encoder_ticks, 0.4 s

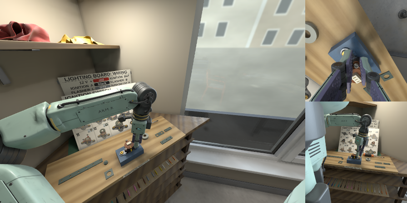R joints -40 115 69 123 -117 -101 32, 557 -139 103, 9 15 -98, -87 49 0, 12. Torso joints 587. Base. Camera 236 -44 485, 77 -43 -47, -48 -87 0
1592,3356,2832,3442,721,896,2411,12,587,0,0,2048

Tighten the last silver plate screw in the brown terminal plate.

1601,3295,2795,3465,761,855,2537,6,588,0,0,2048
